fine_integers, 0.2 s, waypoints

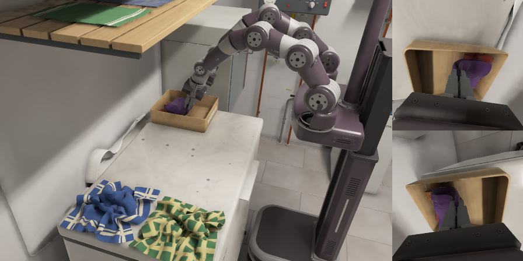R 605 -58 104, 32 12 -94, -95 -2 -33, 8. L 603 71 105, 34 -13 -93, 94 1 34, 8. Base. Camera 138 1289 812, 28 -79 -54, -94 -34 2
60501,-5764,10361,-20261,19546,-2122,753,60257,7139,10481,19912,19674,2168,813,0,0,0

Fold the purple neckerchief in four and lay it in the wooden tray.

59726,-5820,9366,-20368,19695,-1818,536,59408,7191,9389,20117,19905,1880,468,6,23,1
